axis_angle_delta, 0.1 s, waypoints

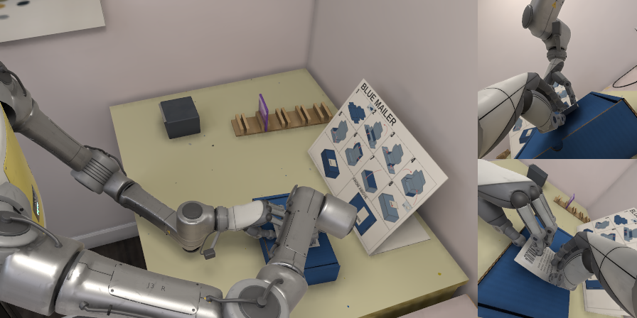R 710 -151 88, -1 -3 -100, 35 94 -3, 16, tips 16 34 134, 25 66 135, 6 67 135, -11 67 132. L 647 -122 104, 71 -22 -67, -64 21 -74, 14, tips 16 -35 133, 24 -65 135, 6 -64 134, -11 -61 130. Base. Camera 256 -725 1074, 29 65 -71, 92 -40 1

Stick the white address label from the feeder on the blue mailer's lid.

right position: -0.1 0.0 -0.4; rotation: -0.70 0.71 -0.10 0.4; gripper: 1.9; thumb: 0.0 0.1 0.0; index: 0.1 0.4 0.1; middle: 0.0 0.1 0.1
left position: 0.0 0.2 -0.1; rotation: 0.41 0.45 0.80 0.1; gripper: 2.2; thumb: -0.1 0.7 0.1; index: 0.0 -0.2 0.0; middle: 0.1 -0.2 0.1; ring: 0.0 -0.5 0.0
base: 0.0 0.0 0.0
